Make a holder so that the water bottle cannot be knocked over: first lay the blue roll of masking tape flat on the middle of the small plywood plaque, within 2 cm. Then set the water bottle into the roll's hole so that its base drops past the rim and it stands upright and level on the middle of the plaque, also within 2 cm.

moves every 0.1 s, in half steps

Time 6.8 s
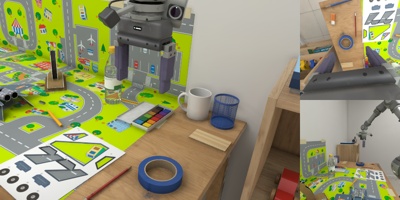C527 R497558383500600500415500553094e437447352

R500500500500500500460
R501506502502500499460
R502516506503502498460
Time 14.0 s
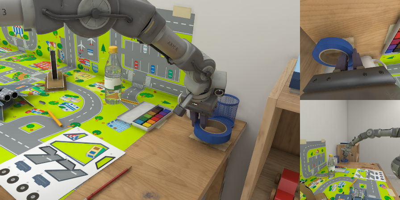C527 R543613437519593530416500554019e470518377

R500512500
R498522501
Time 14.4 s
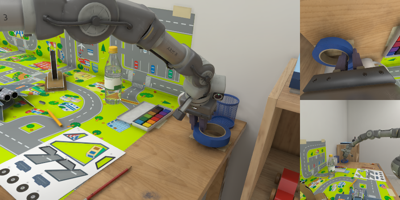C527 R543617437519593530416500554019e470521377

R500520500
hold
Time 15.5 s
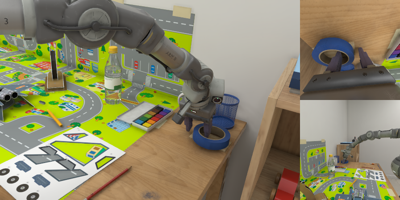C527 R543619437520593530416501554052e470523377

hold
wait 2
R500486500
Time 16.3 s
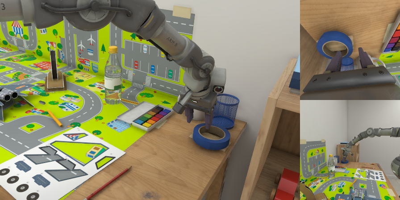C527 R542609438520593530416501554052e470515377

R466382524
R442388540
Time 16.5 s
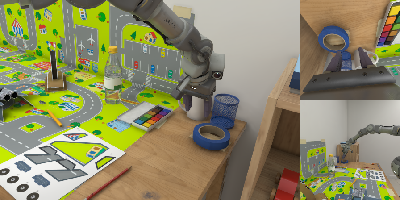C527 R539599440520593530416501554052e468506377

R425398553
R412410563
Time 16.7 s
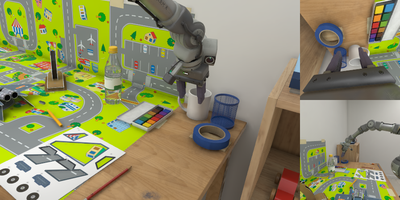C527 R533591444520593530416501554052e465497379

R406418568
R403422568500498503500
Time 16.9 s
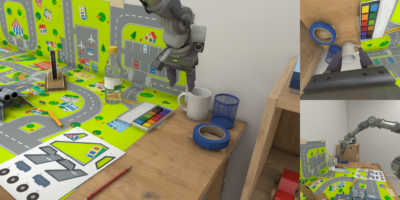C527 R525584450520593530416501554052e460490382

R403424568
R402424569
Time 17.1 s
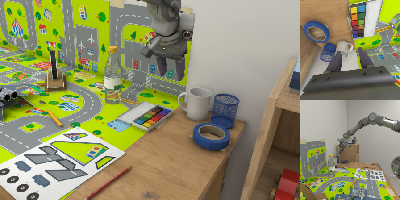C527 R517578456520593531415500553052e455484384

R401426572
R400432573
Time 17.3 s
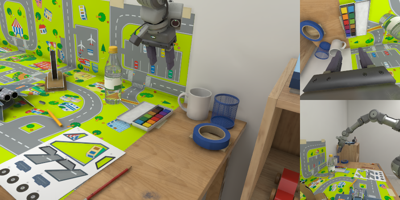C527 R509572462520593531415500553052e449479387

R398438574
R394448575
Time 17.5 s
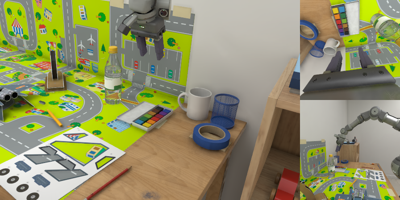C527 R501567468519593531415500553052e443475390

R392456576
R389466579
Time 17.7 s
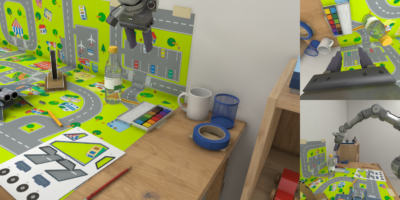C527 R491563474519593531415500553052e437473393

R389476579
R392488576
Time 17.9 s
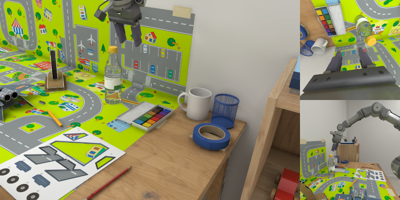C527 R482561481519593530415500553052e432472396

R403494571
R425502553
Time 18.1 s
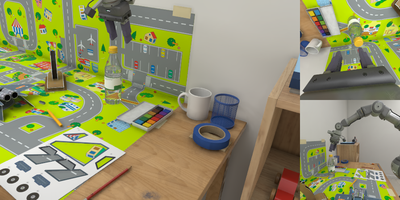C527 R474561487519593530415500553052e427473400

R448504538
R472502519
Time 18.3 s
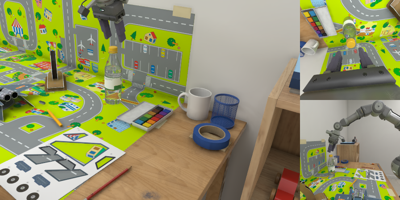C527 R470561490519593530415500553052e424474402

hold
hold
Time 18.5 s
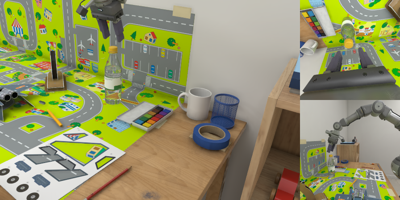C527 R469561490519593530415500553052e423474402

hold
hold
R500508500
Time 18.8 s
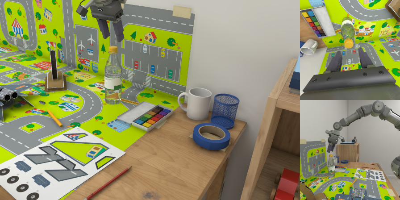C527 R469561490519593530415500553052e423474402

R502518499
R502536499
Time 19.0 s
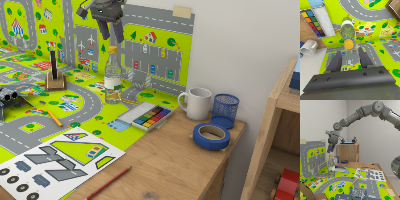C527 R469563490519593530415500553052e423475403

R502550499
R500556497
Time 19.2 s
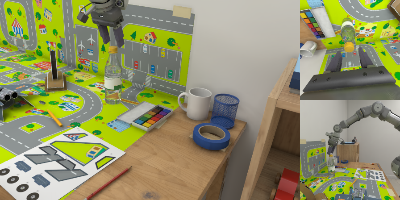C527 R469567490519593530415500553052e424476403

R500554497
R500538497
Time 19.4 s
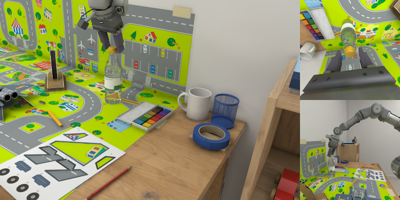C527 R469572490519593530415500553052e424478405

R499526498
hold
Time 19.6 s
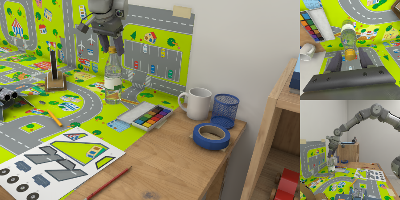C527 R469574490519593530415500553052e424479405

hold
R500500500
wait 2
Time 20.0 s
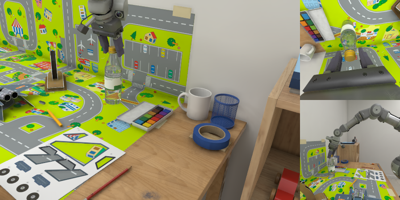C527 R469574490519593530415500553052e424480405

R500500500500502500460
R500500500500502500460
R500500500500500500460
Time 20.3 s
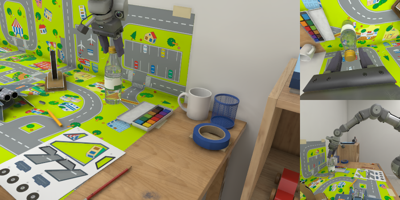C527 R469575490519593530416500554052e424480405

hold
hold
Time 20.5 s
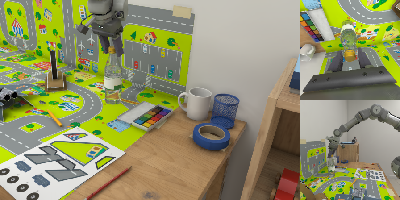C527 R469575490519593530415500553035e424480405

R499498498500500500465
hold
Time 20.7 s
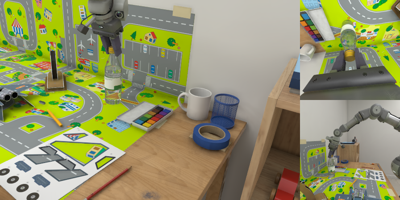C527 R469575490519593530415500553030e424480405

hold
hold
